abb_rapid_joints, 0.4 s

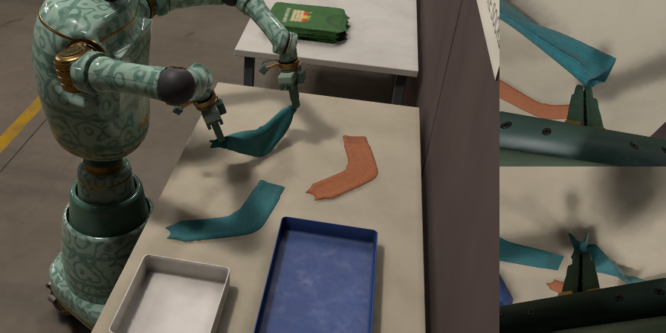R joints 109 24 -117 126 -137 73 -116, 402 -49 132, 30 15 -94, -43 90 1, 2. L joints 101 36 -108 85 105 -74 63, 595 207 131, 25 -5 -97, 16 99 -1, 1. Torso joints 323. Base. Camera 771 -1682 1200, -14 81 -57, 98 19 4
T_ROB_R: MoveAbsJ [108.9,23.6,-116.8,126.1,-136.5,73.3,-115.7], vmax, fine, tool0;
T_ROB_R: g_MoveTo 2.4;
T_ROB_L: MoveAbsJ [100.5,36.3,-107.5,85.0,105.1,-74.1,62.6], vmax, fine, tool0;
T_ROB_L: g_MoveTo 1.3;
Set_torso [323.5];
Set_base [0.0,0.0,0.0];

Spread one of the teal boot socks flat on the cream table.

T_ROB_R: MoveAbsJ [110.4,26.4,-117.4,127.6,-136.0,73.9,-116.0], vmax, fine, tool0;
T_ROB_R: g_MoveTo 2.1;
T_ROB_L: MoveAbsJ [100.2,31.7,-106.2,80.0,106.8,-75.1,60.2], vmax, fine, tool0;
T_ROB_L: g_MoveTo 2.6;
Set_base [-0.1,0.0,0.0];
